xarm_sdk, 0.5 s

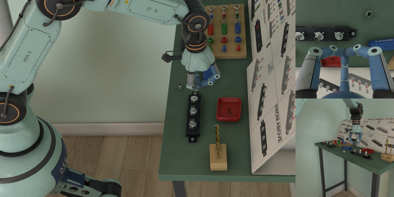R 503 133 66, 2 0 -100, 53 85 1, 1, tips 0 -7 132, 8 5 133, -8 4 133. Camera 552 -797 958, -16 70 -70, 99 8 -15
arm.set_servo_cartesian([503.3, 132.7, 66.1, 179.4, 0.7, 147.9])
arm.set_gripper_position(6)
arm.move_thumb(0.0, -7.1, 132.5)
arm.move_index(8.1, 4.6, 132.5)
arm.move_middle(-7.9, 4.3, 132.5)

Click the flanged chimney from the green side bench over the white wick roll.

arm.set_servo_cartesian([480.8, 117.9, 53.3, 179.7, 0.5, 147.9])
arm.set_gripper_position(0)
arm.move_thumb(0.0, -0.7, 128.0)
arm.move_index(-2.3, -1.4, 124.1)
arm.move_middle(2.6, -1.1, 124.1)
